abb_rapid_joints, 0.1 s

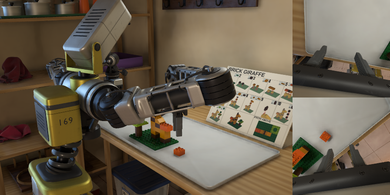R joints 120 56 -107 134 -72 85 102, 303 -185 130, 0 0 -100, -45 -89 0, 42. L joints 99 85 -87 129 -82 99 48, 311 332 117, 0 0 -100, 5 -100 0, 74. Torso joints 318. Base. Camera -346 -1005 549, 52 81 -27, 84 -54 -3
T_ROB_R: MoveAbsJ [120.3,55.7,-106.9,134.4,-72.2,84.7,102.0], vmax, fine, tool0;
T_ROB_R: g_MoveTo 42.4;
T_ROB_L: MoveAbsJ [99.0,85.2,-87.2,129.1,-81.9,98.6,47.6], vmax, fine, tool0;
T_ROB_L: g_MoveTo 73.6;
Set_torso [318.1];
Set_base [0.0,0.0,0.0];

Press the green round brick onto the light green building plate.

Stop;
